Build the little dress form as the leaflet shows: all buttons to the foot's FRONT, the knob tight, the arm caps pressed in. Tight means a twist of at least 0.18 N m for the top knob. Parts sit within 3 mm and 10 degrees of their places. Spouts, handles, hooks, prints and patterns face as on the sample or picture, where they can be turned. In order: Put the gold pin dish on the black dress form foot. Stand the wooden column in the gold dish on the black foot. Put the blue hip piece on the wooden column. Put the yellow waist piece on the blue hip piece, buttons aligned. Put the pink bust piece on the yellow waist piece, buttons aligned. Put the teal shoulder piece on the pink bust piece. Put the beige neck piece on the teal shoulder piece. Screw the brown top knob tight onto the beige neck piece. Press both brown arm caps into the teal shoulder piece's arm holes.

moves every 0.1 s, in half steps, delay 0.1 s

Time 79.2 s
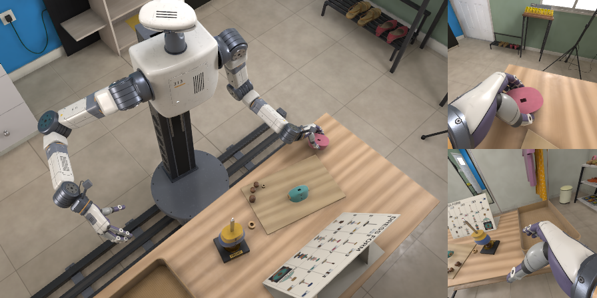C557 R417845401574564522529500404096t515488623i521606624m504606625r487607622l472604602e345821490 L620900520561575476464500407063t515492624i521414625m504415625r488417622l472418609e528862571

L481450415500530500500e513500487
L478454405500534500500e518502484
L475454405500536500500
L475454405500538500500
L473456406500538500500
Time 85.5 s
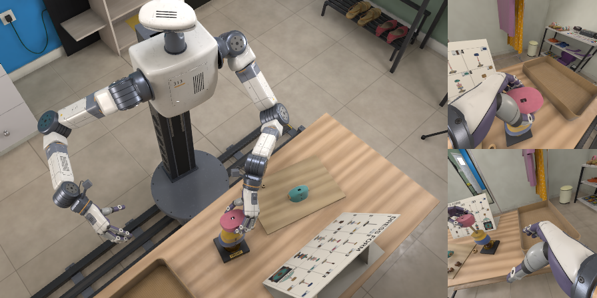C557 R417845401574564522529500404096t515488623i521606624m504606625r487607622l472604602e345821490 L512850399439575473459500591063t516492624i521414625m504415626r488417622l472418609e558839510

L501578502
L500566500
L500550500
L500532500
L500516500
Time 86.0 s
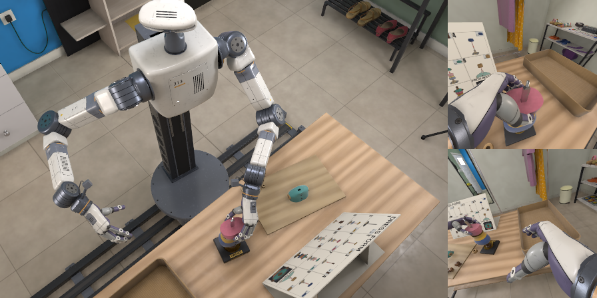C557 R417845401574564522529500404096t515488623i521606624m504606625r487607622l472604602e345821490 L513866399439575473459500591063t516492624i521414625m504415626r488417622l472418609e555844513

hold
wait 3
Lt500475497i500514499m501509499r500503500
L500500500500502500500t500491500i500505500m500503500r500501500
L500502500t500501500i500499500m500499500r500499500l500499500
L504502502t500503500i500497500m500497500r500497500l500496500
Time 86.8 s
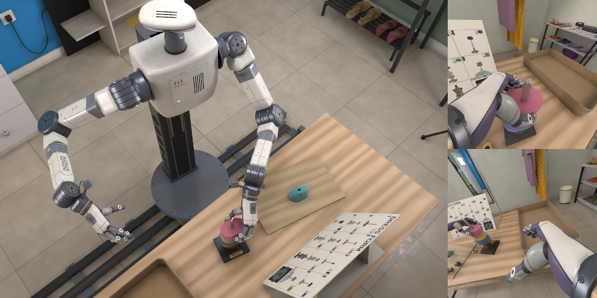C557 R417845401574564522529500404096t515488623i521606624m504606625r487607622l472604602e345821490 L512866399439575474460500592065t515494624i521413625m504414626r487417622l472418609e555844513

L518492510t500504500i500495500m500495500r500494500l501497500
L540480518t500512499i500489500m500488499r500486500l500486496
L562466527t500509500i500491500m500490500e549482528
L577460536t500505500i500496500m500495500e560476538
L587468547e561478551
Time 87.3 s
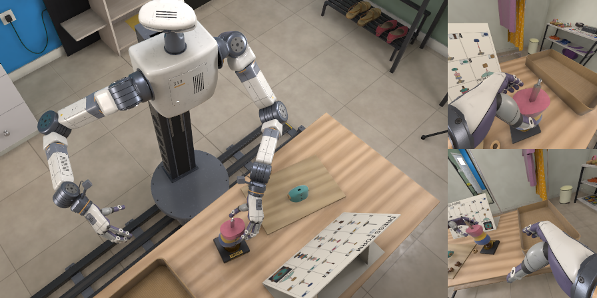C557 R417845401574564522529500404096t515488623i521606624m504606625r487607622l472604602e345821490 L522862403439575473460500592088t515505624i521401626m504402625r487403622l472403606e564841519

L586484554i500501500e556482562
L584504561t500499500e549488570
L581518564e544488576
L579528568
L581530567
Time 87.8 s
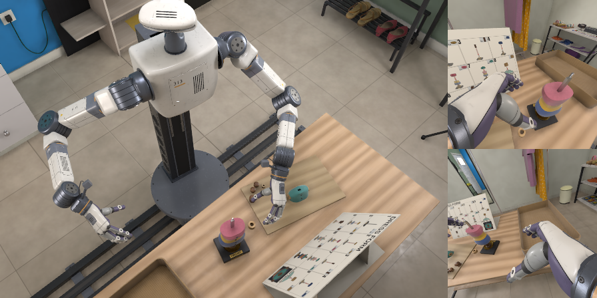C557 R417845401574564522529500404096t515488623i521606624m504606625r487607622l472604602e345821490 L544861419439575474460500592086t515504624i521403626m504402626r487402622l472402605e577837537

L578536567
L577540565
L574544564
L573546563
L573550563
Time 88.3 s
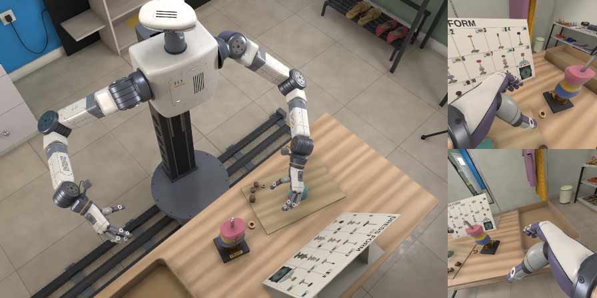C557 R417845401574564522529500404096t515488623i521606624m504606625r487607622l472604602e345821490 L564871436439575474460500592086t516504624i521403626m504402626r487402622l472402605e582833555

L572554561
L571558559
L568558559
L567558557
L562554553
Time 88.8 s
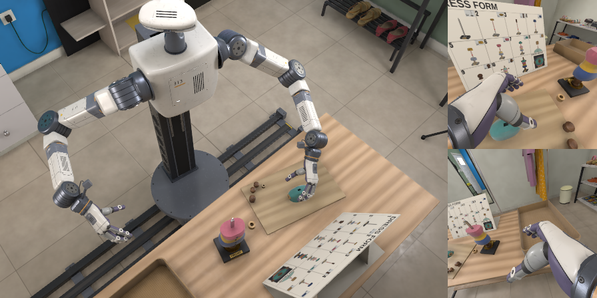C557 R417845401574564522529500404096t515488623i521606624m504606625r487607622l472604602e345821490 L583885452439575473460500592086t516504624i521403626m504402626r487402622l472402605e581834565

L548544543
L534532531
L517518515
L506506506
hold
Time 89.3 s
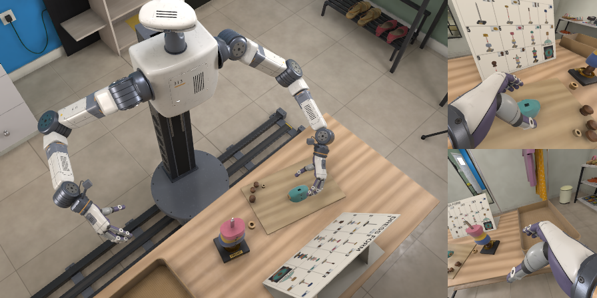C557 R417845401574564522529500404096t515488623i521606624m504606625r487607622l472604602e345821490 L592894460439575474460500592086t515504624i521403626m504402626r487402622l472402605e579835566

hold
L492518495
L486536492
L483550492
L484548494499500498500
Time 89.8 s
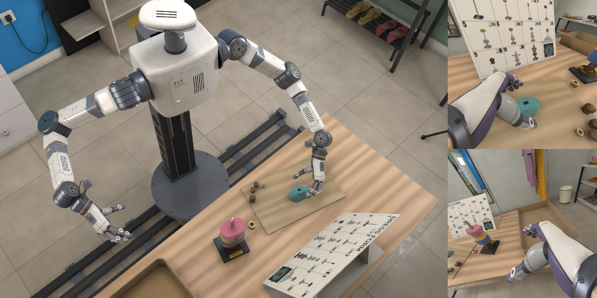C557 R417845401574564522529500404096t515488623i521606624m504606625r487607622l472604602e345821490 L590900459439575474460500592086t515504624i521403626m504402626r487402622l472402605e576839564

L484542494
L490530495
L496516498
hold
L500500500
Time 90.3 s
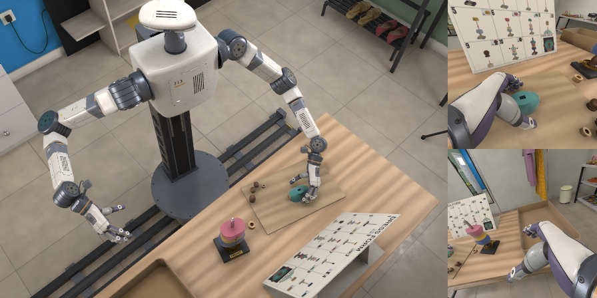C557 R417845401574564522529500404096t515488623i521606624m504606625r487607622l472604602e345821490 L588907458440575473460500592086t515504624i521403626m504402626r487402622l472402605e573842561

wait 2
Lt500488500i500511500m500511500r500511500l501522504
hold
Lt499489500i500510500m500511500r500511500l501518502
Lt499489500i500511500m500512500r500512500l500512500
Lt500489500i500511500m500512500r500512500l500506500
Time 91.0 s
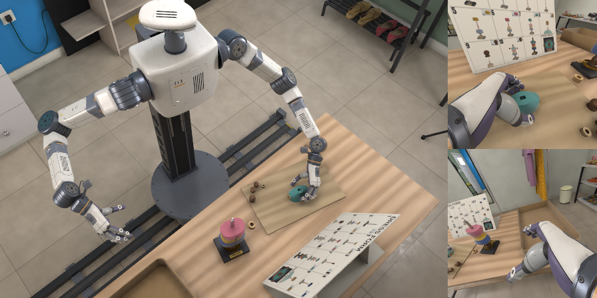C557 R417845401574564522529500404096t515488623i521606624m504606625r487607622l472604602e345821490 L588907458440575473460500592061t515491625i521415626m504415626r487415622l473425609e573842561

Lt500490500i500511500m500513500r500512500l500504500
Lt500503500i500513500m500513500r500505500l500499500
Li500506499m500499499r500499499l500499500
Li500507500
Lt500497500i500502500m500504499r500501500
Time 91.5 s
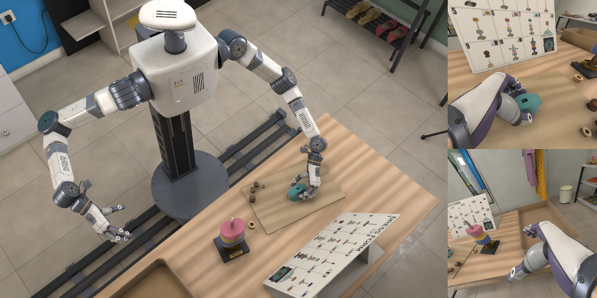C557 R417845401574564522529500404096t515488623i521606624m504606625r487607622l472604602e345821490 L588906458440575473460501592048t515491625i521431625m504426626r487424622l472429609e573842561

Lt501486499i500508498m500509499r500501500l500501500
Lt501473496i499513496m500512498r500503500
L500502500t502465493i499517495m500510497r500504499l500502500
Li499516495m500511497
Lt502466492i499518494m500513496r500503500l500502500
Ll500502500
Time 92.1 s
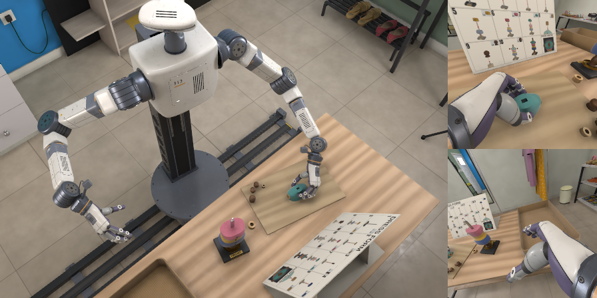C557 R417845401574564522529500404096t515488623i521606624m504606625r487607622l472604602e345821490 L588906458440575473460501592043t516488625i521433625m504428626r487427621l472431609e573842561

Ll500502500
Lm501514496r500504499l501502500
L500500500
L500486500l500502500
L497466499e520478516
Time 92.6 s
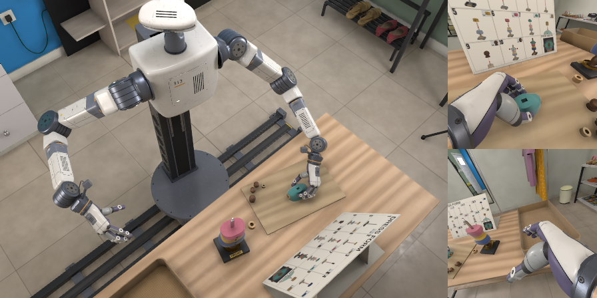C557 R417845401574564522529500404096t515488623i521606624m504606625r487607622l472604602e345821490 L588906458440575473460501592042t516488624i520433625m504429626r487427621l473434609e574842562

L491440494
L481422486t500466492r501503500l500503499
L467416474500502500500
L454416461501504502500
L446416456501504502500
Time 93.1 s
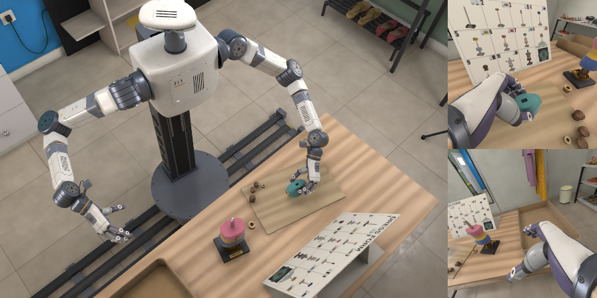C557 R417845401574564522529500404096t515488623i521606624m504606625r487607622l472604602e345820490 L581887453439575474461500592042t516488625i520433625m504429626r488428622l472436609e581833565

L445418454500504500500
L443418455
L442420457500504500500
L442422454498504501500
L440422450498504501500
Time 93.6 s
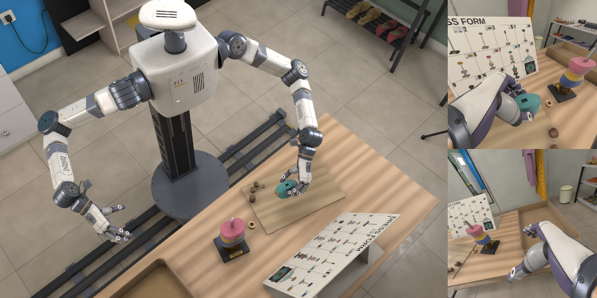C557 R417845401574564522529500404096t515488623i521606624m504606625r487607622l472604602e345820490 L566866441439576476464500593042t516488625i520433625m504429626r488428622l472436609e585829558

L437424450500504500500
L437426450500504500500
L436430451500504500500
L435432449500504500500t499466492r500504499l501500500
L433434447500504500500
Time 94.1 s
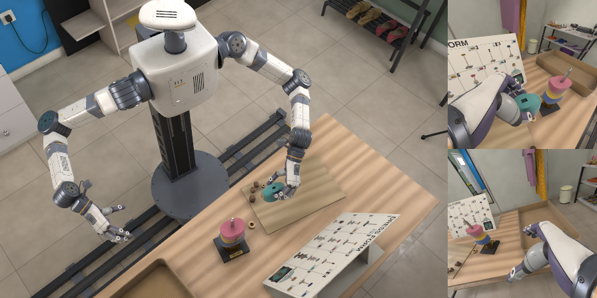C557 R417845401573564522529500404096t515488623i521606624m504606625r487607622l472604602e345820490 L549847428438576478467500595042t516488625i520433625m504429626r488428622l472436609e584829542

L432436446498504501500
L431440444497504499500
L429448444499504498500
L427464445e475488419
L430480445500502500500
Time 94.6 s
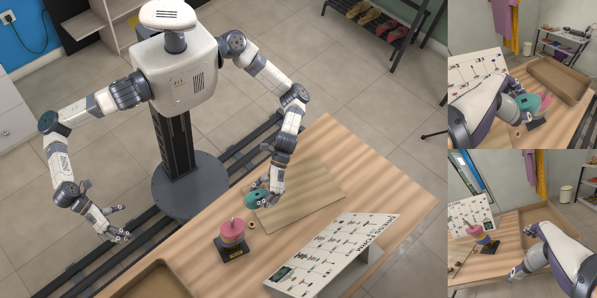C557 R417845401574564522529500404096t515488623i521606624m504606625r487607622l472604602e345821490 L531833414438576480471501596042t516488625i520433625m504429626r487428622l473435609e579827521

L430494445
L433500447
L444506457
L458508467500502500500
L472510478
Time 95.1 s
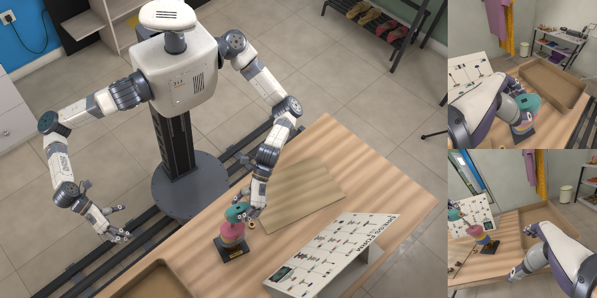C557 R417845401574564522529500404096t515488623i521606624m504606625r487607622l472604602e345821490 L515833401437576481472501596042t516488625i520433625m504429626r487428622l473435609e569827506

L480512484
L487510491
L496504498
Lt498466492i500518495m500514495l499500500
hold
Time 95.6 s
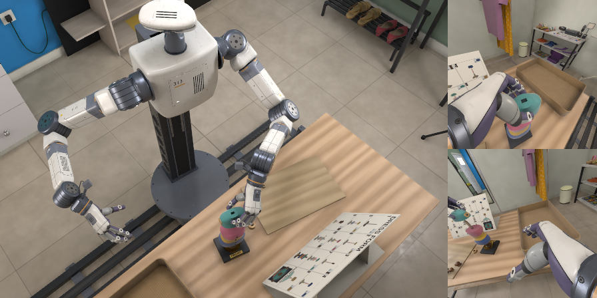C557 R417845401574564522529500404096t515488623i521606624m504606625r487607622l472604602e345821490 L513835399437576481472501596042t515488625i520433625m504429626r487428622l472435609e567828504

hold
hold
hold
L500502500499498498500
L500504500498496497500
L500508500
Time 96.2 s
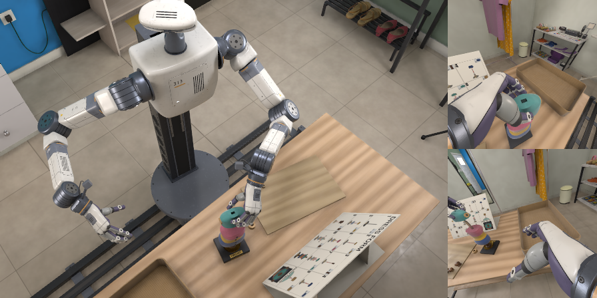C557 R417845401574564522529500404096t515488623i521606624m504606625r487607622l472604602e345821490 L513835399438576480471502596042t514488624i521433626m504429626r487428622l472435609e567828505

L500510500
L500512500
L500512500
L500512500
L500510500
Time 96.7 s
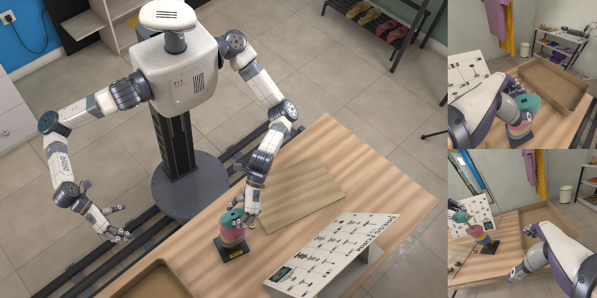C557 R417845401574564522529500404096t515488623i521606624m504606625r487607622l472604602e345821490 L513838399439576479471502596042t514488624i521433626m504429626r487428622l472435609e566829505

L500510500
L500512500t500466492i500517494m501515494l501501500
L500512500
L500512500
hold
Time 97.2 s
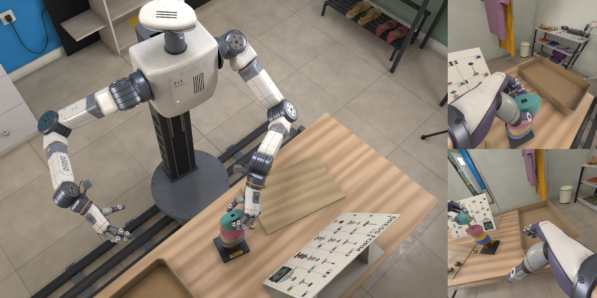C557 R417845401574564522529500404096t515488623i521606624m504606625r487607622l472604602e345821490 L513841399439576479470502596042t514489624i522434626m504429626r487428622l472435609e566831506

hold
hold
L500518500
L501536502
L501552502502498499500
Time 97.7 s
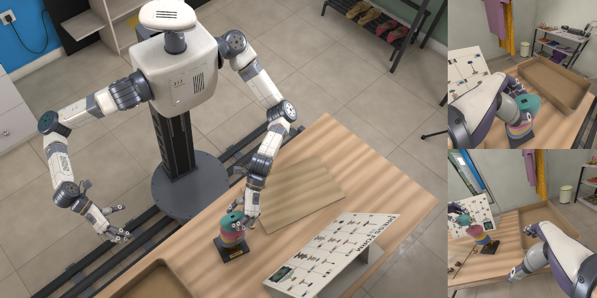C557 R417845401574564522529500404096t515488623i521606624m504606625r487607622l472604602e345821490 L513845399439576479471502596042t514489624i522434626m504429626r487428622l472435609e565832507

L500552500t501466492i499515495
L500544500500498500500
L500528500e498506508
L501516502
hold
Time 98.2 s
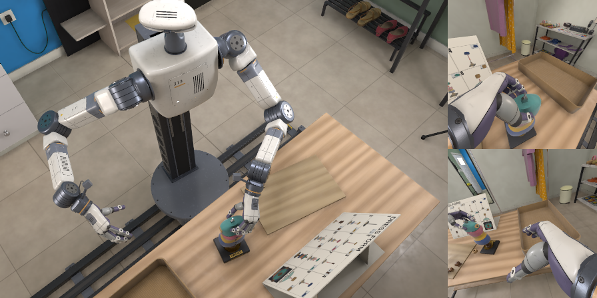C557 R417845401574564522529500404096t515488623i521606624m504606625r487607622l472604602e345820490 L513855399439576479469502595042t515489624i521434626m504429626r487428621l472435609e564835510

hold
L500498500
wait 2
L500500500t501474496i499512497m500511496r500503499
L500502500t500491500i500504499m500504499r500501500
Lt500501500i500499500m500499500r500499500l500499500
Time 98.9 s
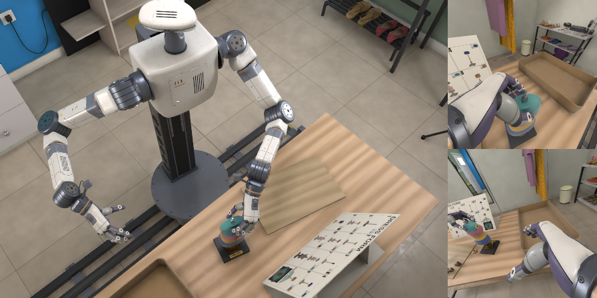C557 R417845401574564522529500404096t515488623i521606624m504606625r487607622l472604602e345821490 L513855399439576479469502595043t515490624i521433626m504429626r487428621l472435609e564835510

L504500502t500503500i500497500m500496500r500496500l500496500
L521490508t500504500i500495500m500495500r500494500l500494500
L545478514t500512499i500477499m500483499r500485500l499478500
L568464521i500477499m500482499r500483500l498476499
L577458524t500504499i500484499l500482498
